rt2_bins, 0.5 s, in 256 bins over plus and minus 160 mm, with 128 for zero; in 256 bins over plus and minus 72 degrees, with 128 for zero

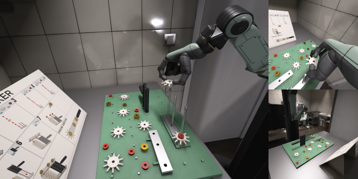R 501 28 211, 30 20 -93, 59 -81 1, 17, tips 23 31 129, 23 80 131, 8 54 76, -14 51 68. Base. Camera 631 481 422, 2 -89 -46, -100 0 -4

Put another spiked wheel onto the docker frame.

0 116 181 120 128 128 131 252 128 128 128 128 128 128 128 128 128 128 128 128 128 128 128
